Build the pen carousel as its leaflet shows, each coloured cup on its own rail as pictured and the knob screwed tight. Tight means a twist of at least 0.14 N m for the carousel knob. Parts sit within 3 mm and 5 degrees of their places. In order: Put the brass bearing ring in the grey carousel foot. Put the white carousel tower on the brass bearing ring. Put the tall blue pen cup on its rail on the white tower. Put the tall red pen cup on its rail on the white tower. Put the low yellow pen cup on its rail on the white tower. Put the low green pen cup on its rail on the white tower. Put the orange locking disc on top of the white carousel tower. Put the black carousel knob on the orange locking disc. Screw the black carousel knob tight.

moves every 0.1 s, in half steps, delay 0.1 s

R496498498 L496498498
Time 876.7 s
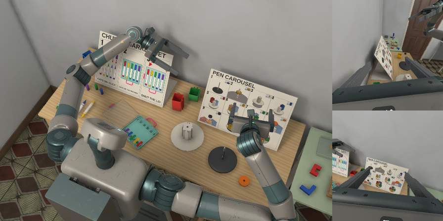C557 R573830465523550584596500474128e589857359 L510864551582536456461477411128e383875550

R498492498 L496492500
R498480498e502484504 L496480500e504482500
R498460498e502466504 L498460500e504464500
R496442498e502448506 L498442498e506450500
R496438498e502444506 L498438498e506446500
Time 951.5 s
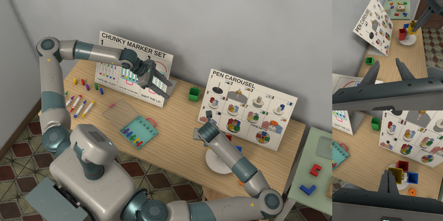C557 R535900470509592538597500478002e577859378 L492882526563576487480500402060e365823545

hold
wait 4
R498500498
R498504500
R498508500
R500510500
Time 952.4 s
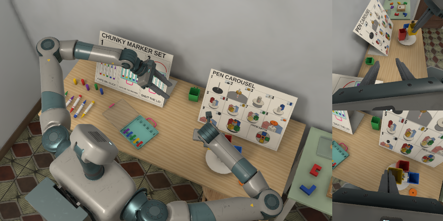C557 R535902470509592538597500478002e577860377 L492882526563576487480500402060e365823545

R500510500
R500510498
R498510498
R498510498
R498510498
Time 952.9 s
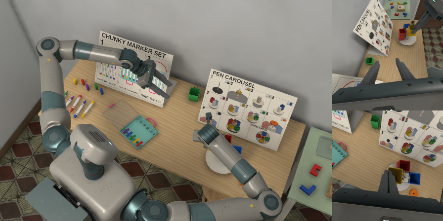C557 R535904471509592538597500478002e576861377 L492882526563576487480500402060e365823545

R500510498
R500508498
hold
hold
hold
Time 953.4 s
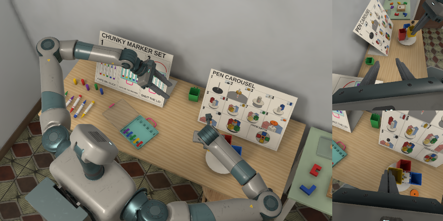C557 R535906471509592538597500478002e576863377 L492882526563576487480500402060e365823545

hold
hold
R498500496
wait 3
R500518498
R500536498
R500554498
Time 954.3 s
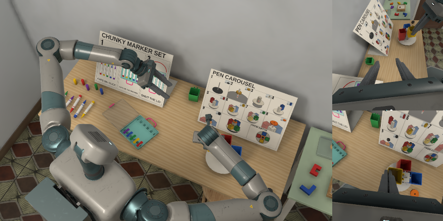C557 R535907470509592538597500478002e576863376 L492882526563576487480500402060e365823545

R500558498
R498560498
R498560498e493528487
R500558498
R500550498
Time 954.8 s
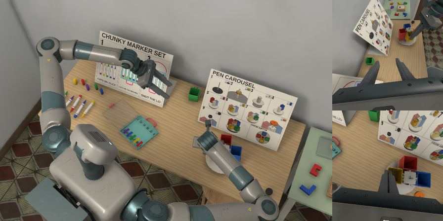C557 R535919470509592538597500478002e574870374 L492882526563576487480500402060e365823545

R498540498
R500526498
hold
R500504498
hold
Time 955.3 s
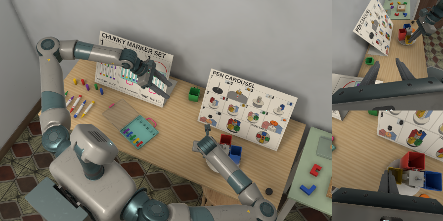C557 R535927470509592538597500478002e573874372 L492882526563576487480500402060e365823545

hold
R500500498500502500519
hold
hold
hold
hold
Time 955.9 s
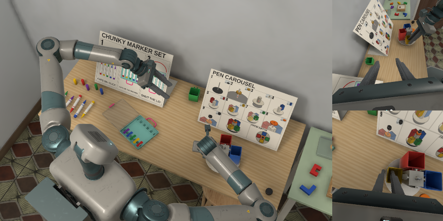C557 R535928470509592538597500477021e573874372 L492882526563576487480500402060e365823545

hold
R498470498 L509504509503502512500
R500440498 L521508520506504525495
R508406497502502500500 L537504537507506535500
R519388491504504500500 L552500552509508539481
R531376484506508498500 L567496565509508539500
R544370479506512498500e521424482 L579500574511508537485
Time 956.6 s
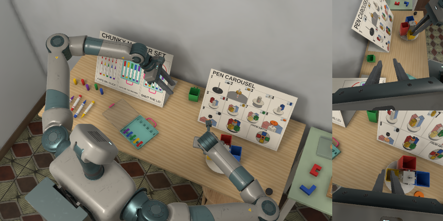C557 R536915470510591539597500476021e575868373 L497883532549586488477500403039e379819546

R554372476506514498500 L583518574510506533500
R564376473506516498510 L581542570510504527500
R577386468508516497500 L570574559509502521500e634528476
R589396462508518497515 L559596548507502515500
R602414455510520495500 L544612535
